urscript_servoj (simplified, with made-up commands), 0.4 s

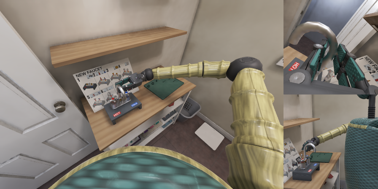R joints 100 29 68 104 17 -58 48, 566 164 228, -62 78 -1, 73 59 34, 26. Torso joints 586. Base. Head 3 46. Camera 131 4 616, 70 4 -72, 5 -100 0
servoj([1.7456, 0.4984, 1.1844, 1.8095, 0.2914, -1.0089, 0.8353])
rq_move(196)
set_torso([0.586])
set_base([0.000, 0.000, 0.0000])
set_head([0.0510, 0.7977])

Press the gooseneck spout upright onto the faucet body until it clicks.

servoj([1.7284, 0.5036, 1.1839, 1.8048, 0.2916, -1.0091, 0.8157])
rq_move(255)
set_base([0.000, 0.000, -0.0001])
